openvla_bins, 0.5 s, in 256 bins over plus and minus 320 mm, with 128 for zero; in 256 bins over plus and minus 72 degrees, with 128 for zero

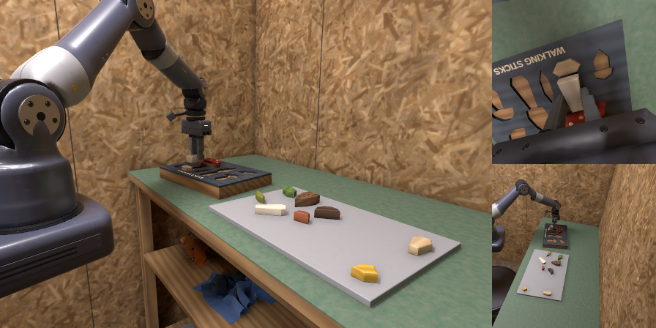R -168 -30 1058, 0 98 22, -69 -16 70, 26. Camera 286, 0 -98 -22

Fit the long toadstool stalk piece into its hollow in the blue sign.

129 136 130 128 128 128 41
